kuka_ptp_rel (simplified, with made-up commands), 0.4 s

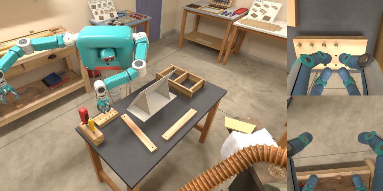R joints 42 87 -56 63 -81 76 -98, 394 -681 154, -2 -1 -100, -12 -99 1, 92, tips 0 -53 124, 53 0 123, 0 52 123, -53 0 123. L joints 78 16 -77 67 -100 82 67, 490 15 117, 0 1 -100, 100 1 0, 20, tips 0 17 123, 17 0 123, 0 -17 123, -16 0 123. Torso joints 495. Base. Camera 1399 273 1033, -76 1 -65, 1 100 1

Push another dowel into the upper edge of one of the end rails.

R: GRIP(91.6)
L: PTP_REL {A1 -3.78, A2 -3.75, A3 -2.55, A4 -6.90, A5 -2.32, A6 -4.67, A7 -3.67}
L: GRIP(20.5)
